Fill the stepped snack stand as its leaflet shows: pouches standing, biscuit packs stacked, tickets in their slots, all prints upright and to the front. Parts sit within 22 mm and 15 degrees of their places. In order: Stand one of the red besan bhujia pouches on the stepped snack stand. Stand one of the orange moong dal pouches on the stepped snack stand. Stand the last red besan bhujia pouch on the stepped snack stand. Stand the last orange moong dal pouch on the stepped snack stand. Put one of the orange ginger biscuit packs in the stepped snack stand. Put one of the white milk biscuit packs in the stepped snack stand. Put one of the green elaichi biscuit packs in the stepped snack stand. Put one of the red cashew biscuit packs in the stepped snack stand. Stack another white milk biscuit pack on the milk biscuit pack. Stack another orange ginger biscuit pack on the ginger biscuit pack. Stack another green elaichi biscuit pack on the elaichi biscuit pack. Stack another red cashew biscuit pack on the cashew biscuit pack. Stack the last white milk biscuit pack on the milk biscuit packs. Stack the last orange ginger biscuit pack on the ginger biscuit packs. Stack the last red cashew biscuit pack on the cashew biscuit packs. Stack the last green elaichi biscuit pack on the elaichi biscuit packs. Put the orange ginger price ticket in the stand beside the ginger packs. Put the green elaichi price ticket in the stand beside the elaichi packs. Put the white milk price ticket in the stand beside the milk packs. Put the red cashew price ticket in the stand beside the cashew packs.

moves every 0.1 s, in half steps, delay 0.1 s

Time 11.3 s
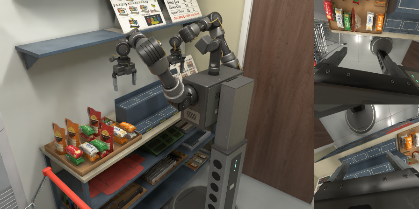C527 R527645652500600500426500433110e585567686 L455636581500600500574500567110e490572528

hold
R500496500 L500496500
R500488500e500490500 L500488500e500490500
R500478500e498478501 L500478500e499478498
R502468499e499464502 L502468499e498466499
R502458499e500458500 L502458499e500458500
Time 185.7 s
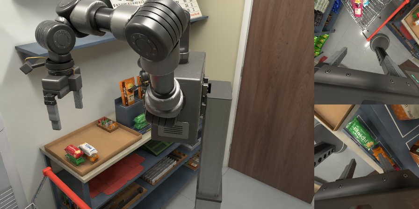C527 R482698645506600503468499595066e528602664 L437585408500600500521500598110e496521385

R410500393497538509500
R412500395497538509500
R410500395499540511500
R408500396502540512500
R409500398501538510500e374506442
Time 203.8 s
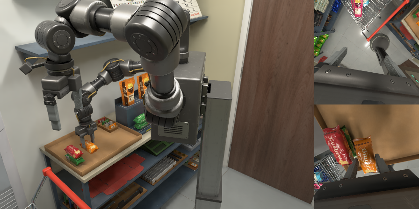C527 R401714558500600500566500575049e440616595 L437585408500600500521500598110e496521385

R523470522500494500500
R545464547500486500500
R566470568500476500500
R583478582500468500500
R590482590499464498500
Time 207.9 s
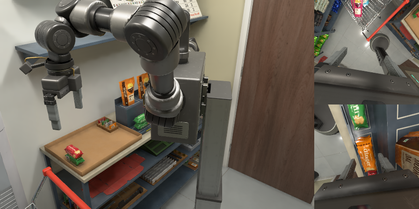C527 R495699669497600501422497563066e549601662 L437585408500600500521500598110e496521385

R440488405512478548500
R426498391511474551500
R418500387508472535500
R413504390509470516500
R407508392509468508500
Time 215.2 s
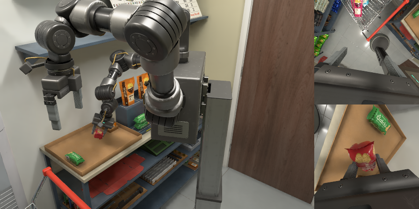C527 R414705571459591511409460493050e446609613 L437585408500600500521500598110e496521385

R576494538452544500500
R584494544454548493500
R590492550454552487500
R600492556454556480500
R605492558456558478500
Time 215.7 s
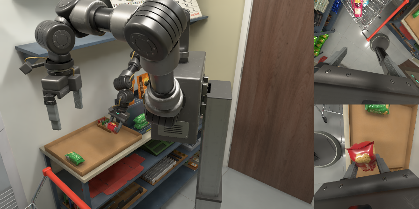C527 R436703583464593490416472547050e472613643 L437585408500600500521500598110e496521385

R609492563459562475500
R606490567460564472500
R599490573462566472500
R593490579465568475500
R583490584468568476500
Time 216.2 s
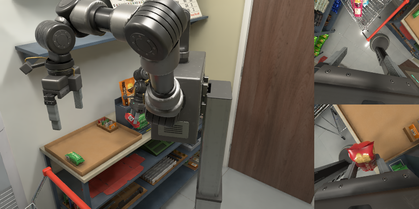C527 R465700602475593472462517591050e520607663 L437585408500600500521500598110e496521385

R580490587470568478500
R576490586471566479500
R571490583471566481500
R566490580472564483500e610478477 Le500502500
R564490581473562485500
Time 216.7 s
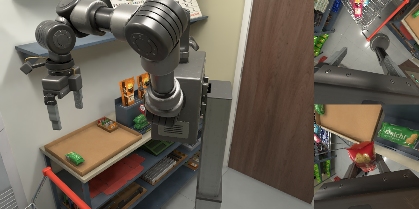C527 R483698622472589464518541589050e548600662 L437585408500600500521500598110e496521385

R560492576473558485500
R562492575473556485500
R560492574473556487500
R558492575473556487500
R557492573473554485500e542496481
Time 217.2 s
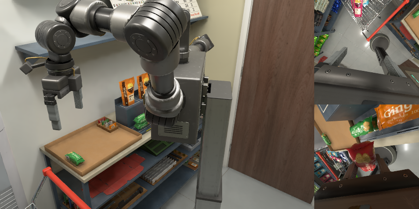C527 R500695644462583459567556549050e571595654 L437585408500600500521500598110e496521385

R557492571475552485500e536502481
R557492573475552485500
R558494575473552481500
R556496577472550477500
R551496581471550473500
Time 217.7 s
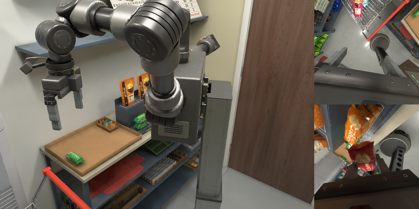C527 R516694664455579459587549499050e577595651 L437585408500600500521500598110e496521385

R543496589467552466500
R529498596466552462500
R509502600467552460500
R494506598471548459500
R487516575480536468500
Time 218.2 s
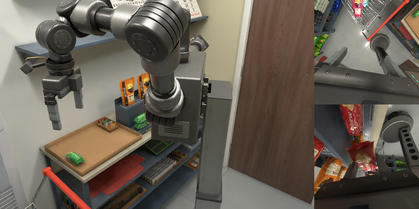C527 R522693689461581455584511447050e554600661 L437585408500600500521500598110e496521385

R484524544491520484500
R491528526498510492500
R498526520501506496500
R496526520501506498500
R492526515499504498500
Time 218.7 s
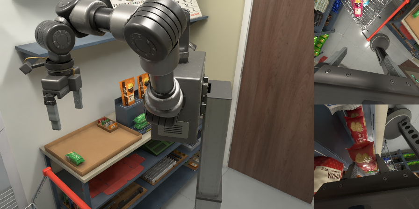C527 R520699697464582456578501438050e544604662 L437585408500600500521500598110e496521385

R492526509 Le503500503
R492528507
R501534502
R504544499500502500500
R504538501
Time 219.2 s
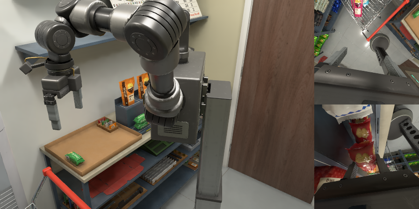C527 R518706699464582455577500437050e542612662 L437585408500600500521500598110e496521385

R501522502
hold
hold
hold
hold
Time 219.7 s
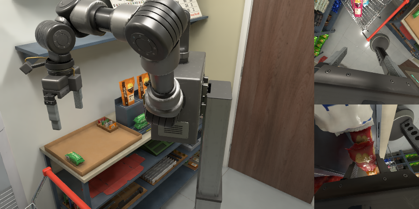C527 R519710699463582456577500436050e541618661 L437585408500600500521500598110e496521385

hold
hold
hold
R498500499
hold
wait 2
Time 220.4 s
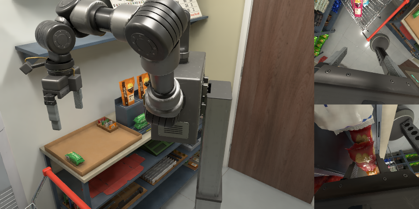C527 R518710699463582456577500436050e541618661 L437585408500600500521500598110e496521385

R502500499500500500516
hold
R500500500
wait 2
R500500500
R500488500
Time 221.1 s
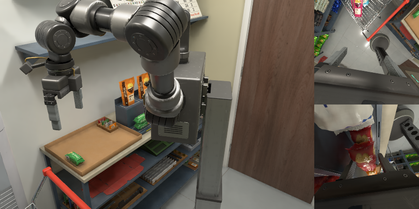C527 R518710699463582456577500436066e541618661 L437585408500600500521500598110e496521385

R498468501502500499500
R497462503504500499500
R497472503506500498500
R498484499505500496500
R504488493503500495500
